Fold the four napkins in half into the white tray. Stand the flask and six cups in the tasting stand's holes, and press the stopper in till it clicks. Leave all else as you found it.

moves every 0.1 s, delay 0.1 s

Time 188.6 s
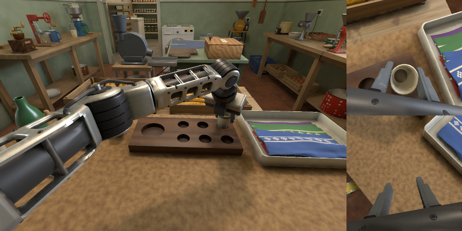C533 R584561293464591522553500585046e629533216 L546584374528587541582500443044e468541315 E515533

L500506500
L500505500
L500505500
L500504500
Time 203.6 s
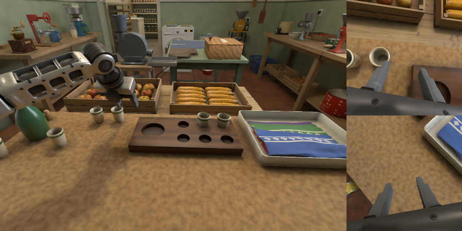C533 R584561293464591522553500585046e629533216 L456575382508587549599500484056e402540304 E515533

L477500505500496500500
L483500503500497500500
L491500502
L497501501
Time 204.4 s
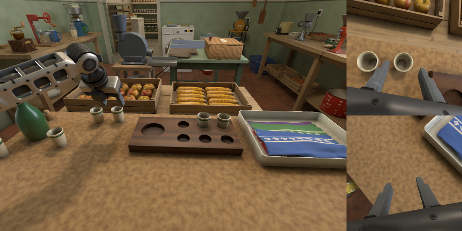C533 R584561293464591522553500585046e629533216 L445575384505587550600500490056e398540301 E515533

L501516508
L502518510
L502520510
L501520510
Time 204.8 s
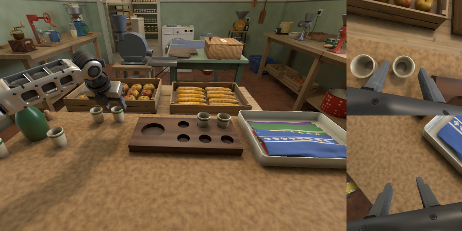C533 R584561293464591522553500585046e629533216 L445582388505587550600500490056e400543302 E515533

L501516509501499500500
L501513507
L500507504
hold
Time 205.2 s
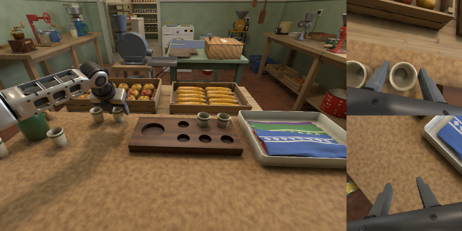C533 R584561293464591522553500585046e629533216 L446589391504586550600500491056e403546304 E515533

hold
hold
L500500500500500500496
hold
L500500500500500500496
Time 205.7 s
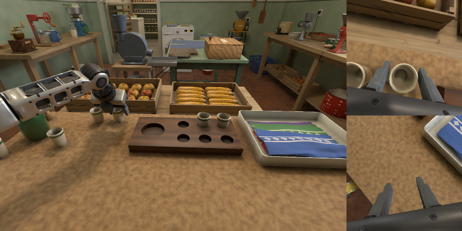C533 R584561293464591522553500585046e629533216 L446590392504586550600500491052e403546304 E515533

hold
L500500500500500500496
hold
L500500500500500500496
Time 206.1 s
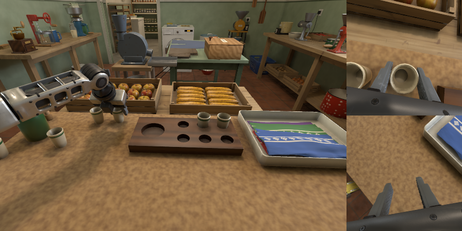C533 R584561293464591522553500585046e629533216 L446590392504586550600500491045e403546304 E515533

hold
L500500500500500500496
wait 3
L501492500
L501484500499500500500e501491502
L503477500499501500500e502488503
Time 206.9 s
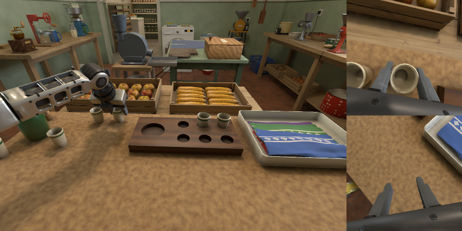C533 R584561293464591522553500585046e629533216 L446588392504586550600500491044e403545304 E515533

L506474499
L515476496500503500500
L526481494500505500500
L536489492500507500500
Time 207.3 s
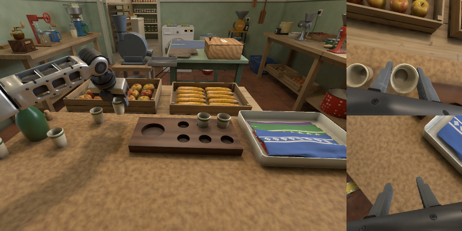C533 R584562293464591522553500585046e629533216 L449578391506587550599500489044e405541306 E515533

L543496490500508500500
L545499488500509500500
L545500488500509500500e518499510
L546500489500509500500e521497511
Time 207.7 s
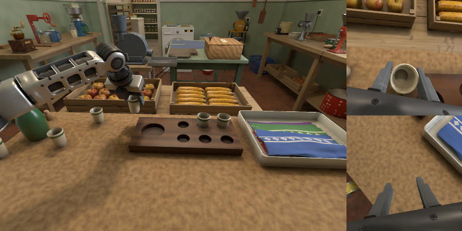C533 R584562293464591522553500585046e629533216 L467575387511587548597500477044e411541309 E515533

L546499489500509500500
L545499488500509500500
L545499488500509499500
L546500488500509499500
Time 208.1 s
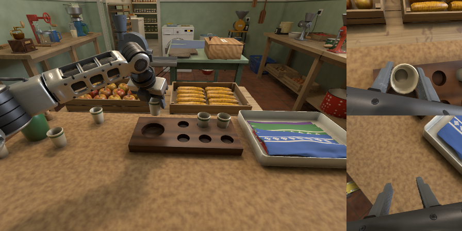C533 R584561293464591522553500585046e629533216 L487575382517587547593501464044e420540314 E515533

L544501489500509500500
L537502491500507500500
L529504493500506500500e518498504
L518508495
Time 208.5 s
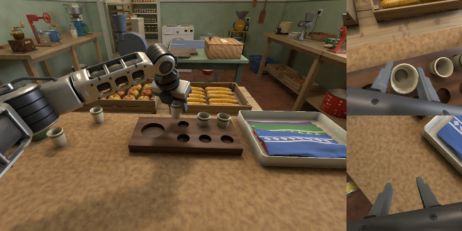C533 R584561293464591522553500585046e629533216 L505575377523587544588500453044e431541317 E515533

L508510497
L502508499
L500503500500501500500
hold
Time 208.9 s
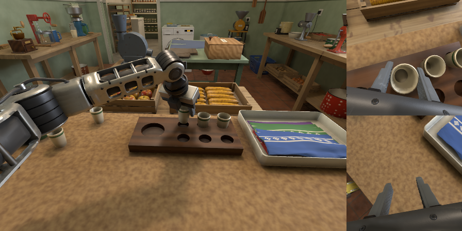C533 R584561293464591522553500585046e629533216 L511579376525587543587500450044e434542318 E515533

hold
hold
L500502500
L499504500500499499500
L499505500
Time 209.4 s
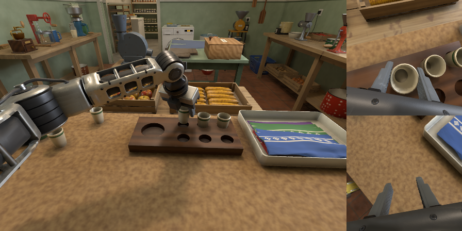C533 R584561293464591522553500585046e629533216 L511579376525587543586500449044e434542318 E515533

L500505500
L500505500
L500506500
L500506500
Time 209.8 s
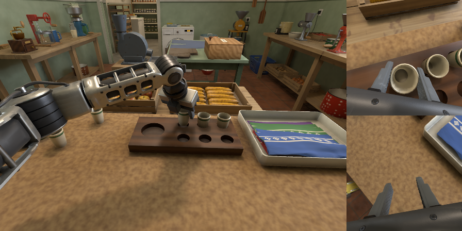C533 R584561293464591522553500585046e629533216 L510582376525587543587499450044e434543317 E515533

L500505500
L500505500
L500506500
L500506500
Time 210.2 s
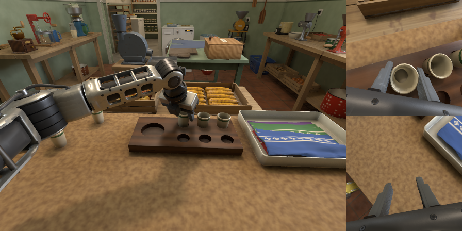C533 R584561293464591522553500585046e629533216 L510584376525587543587499450044e434545317 E515533

L500505499
L500505499
L500503500
hold
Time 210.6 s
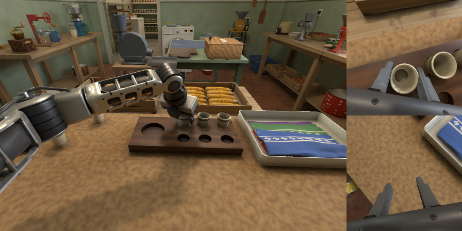C533 R584561293464591522553500585046e629533216 L510586376525587543587500450044e434546317 E515533

hold
L500502500500500500513
hold
hold
hold
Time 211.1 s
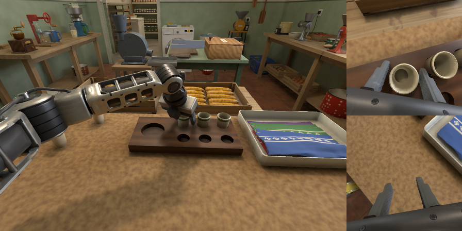C533 R584561293464591522553500585046e629533216 L510587376526587543587499450057e433546317 E515533

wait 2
L498493497
L496486494
L495480491
L493478490
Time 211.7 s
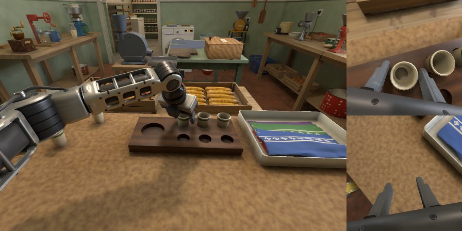C533 R584561293464591522553500585046e629533216 L509584374526587543587499450057e432545317 E515533

L487477490500499500500
L481479492500497500500
L471487498500495500500
L462495504500493501500e472494491
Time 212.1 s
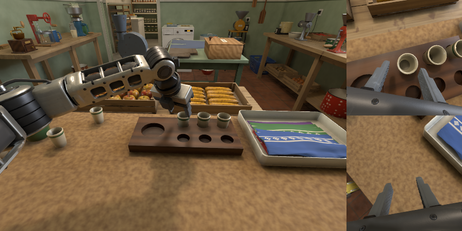C533 R584561293464591522553500585046e629533216 L504574370525586544588499452057e426541316 E515533

L456500507500492501500
L456501507500492500500
L455502507499491500500
L455501508500491500500
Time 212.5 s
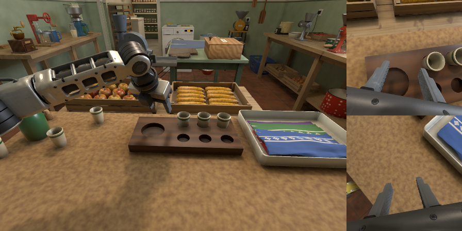C533 R584561293464591522553500585046e629533216 L486573372519586547592500462057e414540311 E515533

L455501508500491500500
L455502507500491500500
L455502507500492500500
L455501508500492501500e480495485
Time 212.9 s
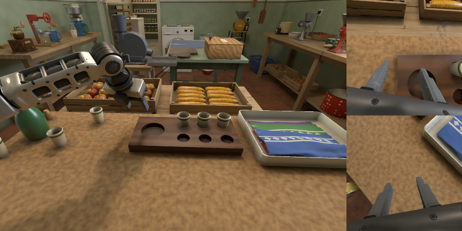C533 R584561293464591522553500585046e629533216 L466574376513586549597500475057e403541305 E515533

L455501508500491501500
L456500507500491500500
L458502507500492500500
L460501507500492500500
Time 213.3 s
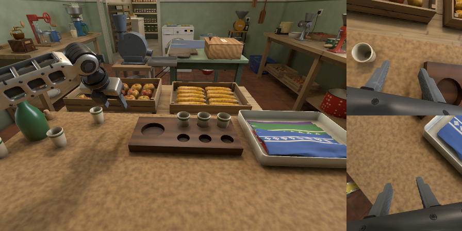C533 R584561293464591522553500585046e629533216 L446574379506587550599500488057e395539298 E515533

L465501505500493500500
L471501504500494500500
L477501504500495501500
L482500503500497501500
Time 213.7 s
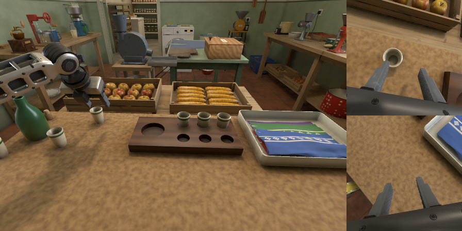C533 R584561293464591522553500585046e629533216 L431575381501587550600500498057e391539294 E515533

L491500502500498500500
hold
L500500500500500500500
hold
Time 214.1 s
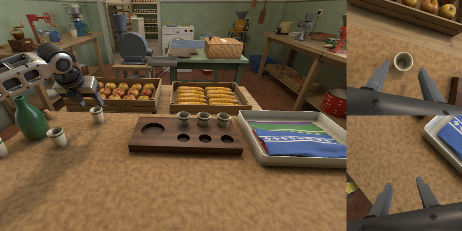C533 R584561293464591522553500585046e629533216 L426575382499587550600500502057e390539293 E515533

L500501500
L500505503
L500511506
L500516509
L500519511
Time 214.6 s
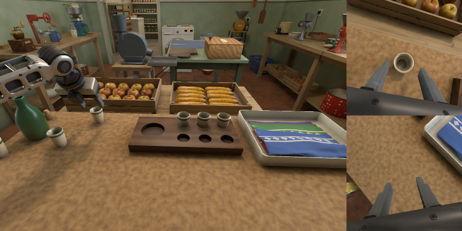C533 R584561293464591522553500585046e629533216 L426577383499587550600500501057e391540294 E515533

L500520512
L500520511
L500517510
L500513508
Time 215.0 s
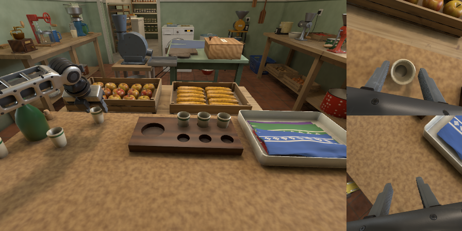C533 R584561293464591522553500585046e629533216 L426586388499587550600500501057e394543296 E515533

L500507504
hold
hold
hold
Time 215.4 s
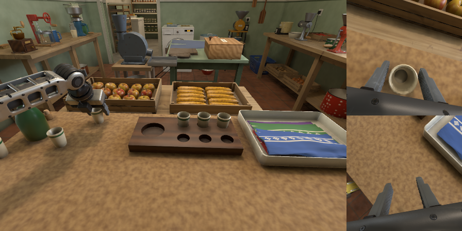C533 R584561293464591522553500585046e629533216 L426589390499587550600500501057e395544298 E515533

hold
L500500500500501500496
hold
L500500500500500500496
L500500500500499500496
L500500500500500500496
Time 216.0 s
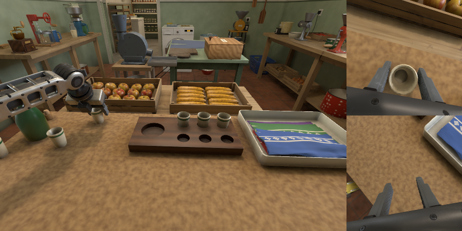C533 R584561293464591522553500585046e629533216 L426589390499587550600500501051e395544298 E515533

L500500500500500500496
L500500500500500500496
L500500500500500500496
L501500500500500500496
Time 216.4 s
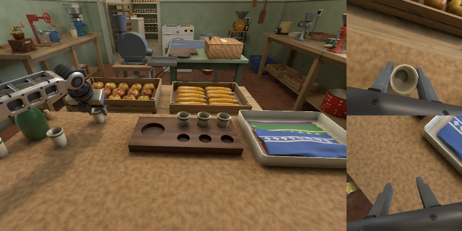C533 R584561293464591522553500585046e629533216 L426589390499587550600500501043e395544298 E515533

Le499495499
L500500500500500500496
hold
hold
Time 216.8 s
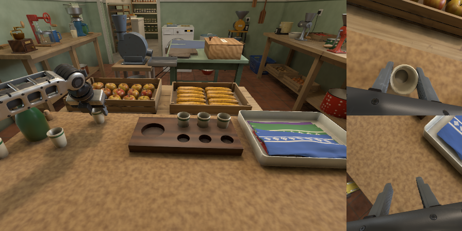C533 R584561293464591522553500585046e629533216 L426590390499587550600500501042e395543298 E515533

hold
L500493500
L500486500
L501480500
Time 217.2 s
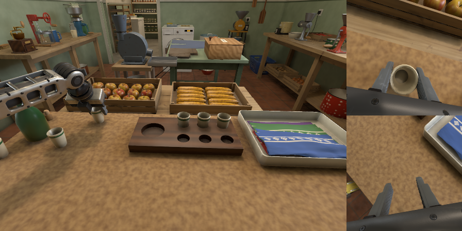C533 R584561293464591522553500585046e629533216 L426588390499587550600500501042e395543298 E515533

L502479499
L507479497500501500500
L512481494500502500500
L520486490500503500500
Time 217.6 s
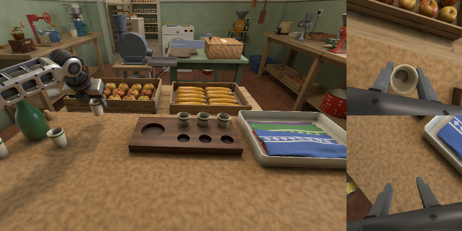C533 R584561293464591522553500585046e629533216 L428579389500587550600500500042e395541298 E515533

L528491486500505500500
L536496482500506500500
L541499479500507500500
L543500478499508500500
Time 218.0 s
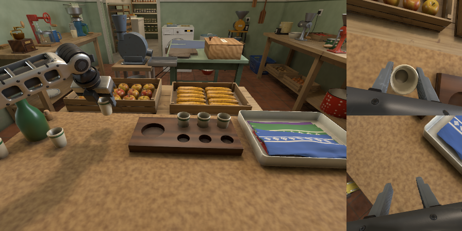C533 R584561293464591522553500585046e629533216 L441575383503586550600501493042e396540298 E515533

L543500478499508499500
L542499479500507499500e508499507
L542499479500507500500e512498510
L543499478500507500500e514499511
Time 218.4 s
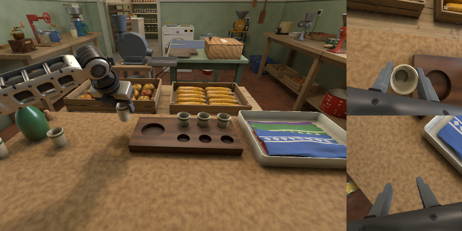C533 R584561293464591522553500585046e629533216 L460575373509586549598500481042e399541301 E515533

L543500478500508500500
L542500479500508500500
L543500480499507500500
L544499482499507500500
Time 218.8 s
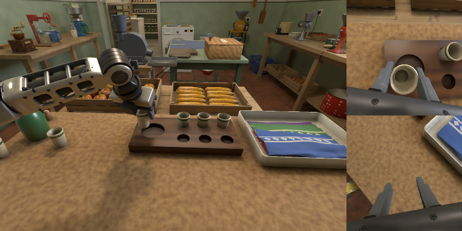C533 R584562293464591522553500585046e629533216 L479575364515587548595500470042e405541306 E515533

L545499486500506500500
L545500491500506499500e532497515
L546500495500506499500
L547499496500505500500
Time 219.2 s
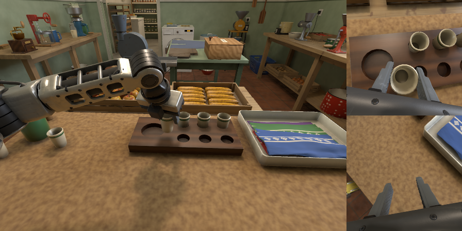C533 R584561293464591522553500585046e629533216 L499575358519587546592500461042e418541313 E515533

L548499496501505500500
L548500496501505500500
L546500497500505499500
L544500497500505499500
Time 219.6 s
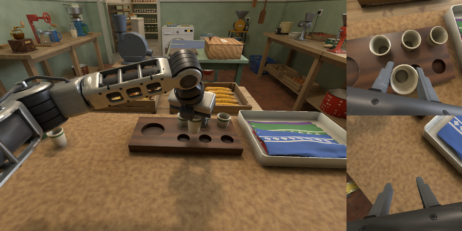C533 R584561293464591522553500585046e629533216 L520575357522587545589500455042e436541318 E515533

L541500497500505500500e535496501
L537501497500504500500e532496499
L531502498500503500500e528499498
L526503498500503500500e524498498
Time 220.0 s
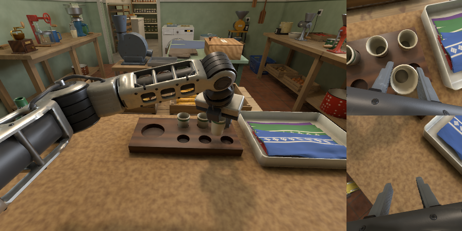C533 R584562293464591522553500585046e629534216 L537576356525587543586500449042e452541319 E515533

Re500502501 L521504499e518501497
L513505499501501499500e511504498
L505510499e503506499
L501509500500501500500e500503500
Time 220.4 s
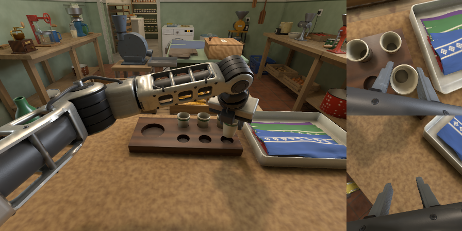C533 R584561293464591522553500585046e629533216 L545578355527586543585500447042e460540318 E515533

hold
hold
hold
L500500501500499500500
L500502501
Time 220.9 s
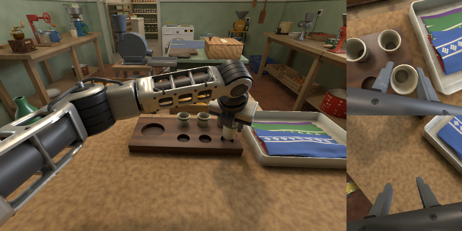C533 R584561293464591522553500585046e629533216 L545579355527587542584500446042e460541317 E515533

L500505500
L499506500
L499506501
L500505501
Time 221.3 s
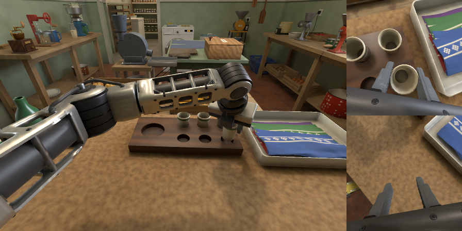C533 R584561293464591522553500585046e629533216 L545581355527587542585500447042e460542317 E515533

L500505500
L500505499
L500506500
L500506500
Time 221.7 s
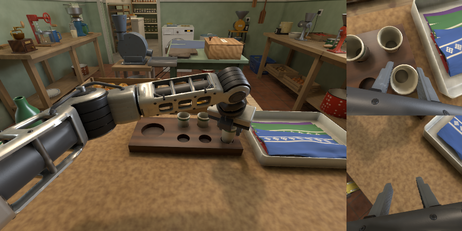C533 R584561293464591522553500585046e629533216 L545583356527587542585500447042e460543317 E515533

L500506500
L500505500
L500505500
L500504500
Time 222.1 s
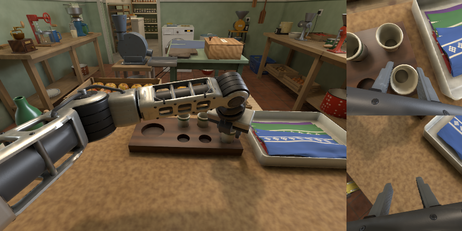C533 R584561293464591522553500585046e629533216 L545586356527587542585500447042e460545317 E515533

hold
hold
L500501500500500500514
hold
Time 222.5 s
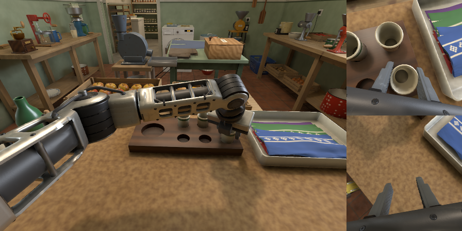C533 R584561293464591522553500585046e629533216 L545587356527587542585500447042e460545317 E515533

hold
L500500500
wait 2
L498494498
L496488495
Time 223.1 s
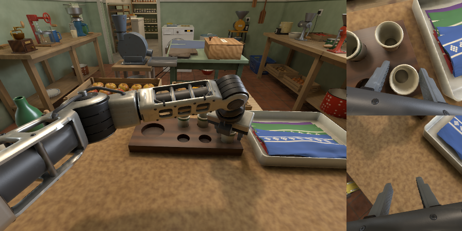C533 R584561293464591522553500585046e629533216 L544587355527587542585500447056e460545317 E515533

L495483492
L495481490
L492480490500499500500
L487480491
